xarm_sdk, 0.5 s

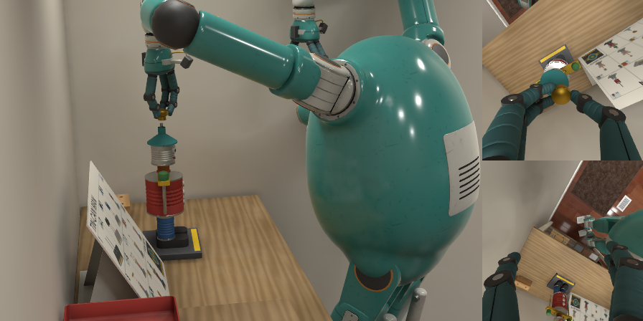R 308 -182 380, 0 -1 -100, -99 17 0, 126, tips 0 -75 146, 12 74 147, -12 74 147. L 413 279 354, 1 -1 -100, -19 98 -1, 20, tips 0 18 145, 12 -19 147, -12 -19 146. Base. Camera -818 1646 745, 57 -78 -27, -81 -59 -2
right.set_servo_cartesian([308.3, -182.2, 379.9, -180.0, -0.5, -99.9])
right.set_gripper_position(850)
right.move_thumb(0.0, -74.9, 145.6)
right.move_index(11.5, 73.6, 146.7)
right.move_middle(-11.5, 73.6, 146.7)
left.set_servo_cartesian([413.3, 279.2, 354.0, -179.5, 0.4, -169.3])
left.set_gripper_position(136)
left.move_thumb(0.0, 18.5, 144.9)
left.move_index(11.5, -18.7, 146.5)
left.move_middle(-11.5, -18.7, 146.2)
base.move(0.0, 0.0, 0.0)

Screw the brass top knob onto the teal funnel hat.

right.set_servo_cartesian([308.2, -182.0, 379.7, -180.0, -0.5, -99.9])
left.set_servo_cartesian([437.2, 268.1, 357.8, -179.5, 0.7, -166.0])
left.set_gripper_position(36)
left.move_thumb(0.0, -0.1, 136.9)
left.move_index(11.5, -2.2, 140.7)
left.move_middle(-11.5, -4.7, 141.1)
base.move(0.1, 0.1, 0.0)
